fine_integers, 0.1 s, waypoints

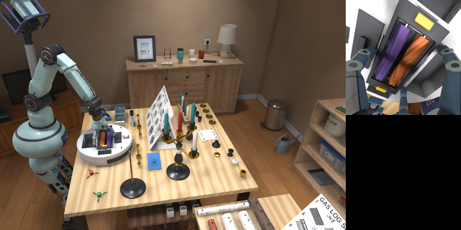R 376 -197 89, 7 1 -100, -100 1 -7, 142, tips 0 -73 147, 72 44 144, -70 41 146. Base. Camera 557 -1543 1080, 17 83 -53, 98 -19 2
37642,-19730,8889,-21667,21945,-669,14210,0,-7257,14659,7247,4366,14420,-6985,4105,14581,0,0,0

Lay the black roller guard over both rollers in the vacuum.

37618,-19730,9688,-21698,21910,-642,11726,0,-6453,14657,5924,3421,14650,-5800,3391,14636,-14,-5,1
